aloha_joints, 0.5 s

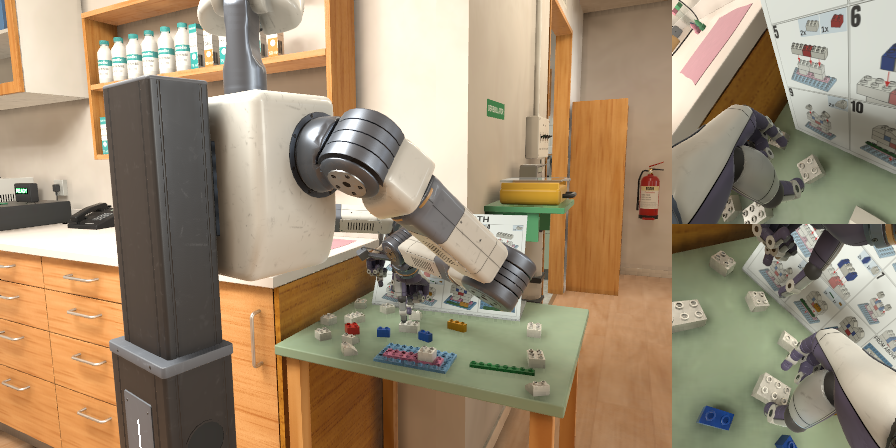R joints 49 18 -74 93 24 -68 51, 551 26 45, 0 0 -100, 93 36 0, 28, tips 15 17 124, 15 77 125, 6 43 74, -10 40 66, -21 39 60. L joints 64 14 -75 65 32 -105 118, 641 153 81, -1 0 -100, -31 -95 0, 28, tips 15 -17 124, 15 -76 125, 6 -44 74, -10 -40 66, -22 -39 60. Torso joints 689. Base. Camera -473 -663 447, 74 66 -14, 67 -74 -3
[1.114, 0.240, -1.316, 1.136, 0.551, -1.835, 2.053, 0.30, 0.015, -0.017, 0.124, 0.015, -0.076, 0.125, 0.006, -0.044, 0.074, -0.010, -0.040, 0.066, -0.022, -0.039, 0.060, 0.858, 0.321, -1.284, 1.617, 0.410, -1.186, 0.896, 0.30, 0.015, 0.017, 0.124, 0.015, 0.077, 0.125, 0.006, 0.043, 0.074, -0.010, 0.040, 0.066, -0.021, 0.039, 0.060, 0.689, 0.000, 0.000, 0.000]

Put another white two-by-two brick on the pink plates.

[1.067, 0.198, -1.323, 1.037, 0.512, -1.760, 2.071, 0.30, 0.015, -0.017, 0.124, 0.015, -0.076, 0.125, 0.006, -0.044, 0.074, -0.010, -0.040, 0.066, -0.021, -0.039, 0.061, 0.855, 0.324, -1.284, 1.620, 0.406, -1.184, 0.899, 0.30, 0.015, 0.017, 0.124, 0.015, 0.077, 0.125, 0.006, 0.043, 0.074, -0.010, 0.040, 0.066, -0.021, 0.039, 0.060, 0.689, 0.000, 0.000, 0.000]
